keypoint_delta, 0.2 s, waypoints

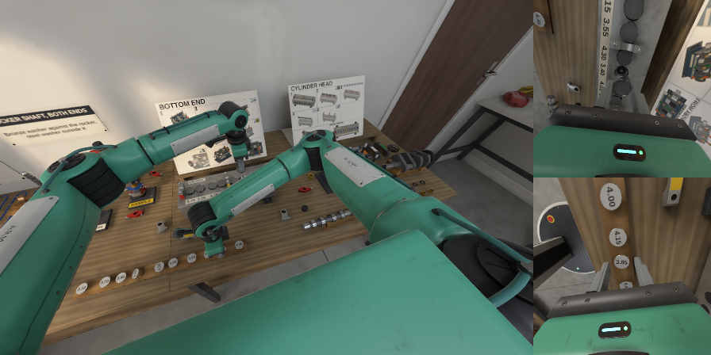R -164 632 222, -1 100 0, -30 0 95, 45. L -100 493 490, 0 100 0, -31 0 95, 34. Base. Camera 1477, 0 76 65, 100 0 0

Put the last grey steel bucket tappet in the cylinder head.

R500500500 L502513499502500488494500511 B500500500
